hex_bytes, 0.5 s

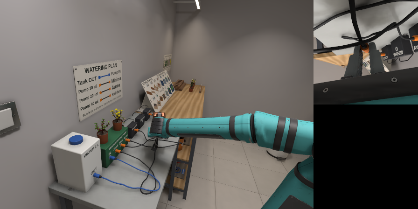R 36 497 803, 0 65 76, -100 1 -1, 14. Camera 1420, 2 35 94, 100 -6 0

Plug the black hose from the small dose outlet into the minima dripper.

5C580AAA94608064EEFFF
